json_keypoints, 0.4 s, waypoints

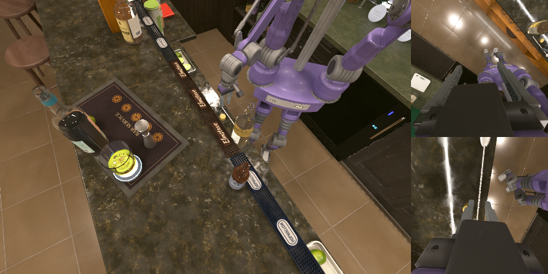R 255 -324 929, 0 0 -100, -71 70 0, 25. L 348 204 1395, 0 0 -100, 0 -100 0, 80. Camera 871 -255 1734, -45 -12 -89, -29 96 2
{"right": {"points": [254.6, -324.5, 1049.3, 270.8, -340.0, 929.4, 239.2, -308.5, 929.3]}, "left": {"points": [347.6, 203.7, 1514.7, 347.9, 153.7, 1394.7, 347.9, 253.7, 1394.7]}}

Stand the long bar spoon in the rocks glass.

{"right": {"points": [254.2, -325.6, 1001.5, 270.4, -341.2, 881.5, 238.7, -309.7, 881.5]}, "left": {"points": [347.8, 203.6, 1514.6, 348.0, 153.7, 1394.6, 348.0, 253.7, 1394.6]}}
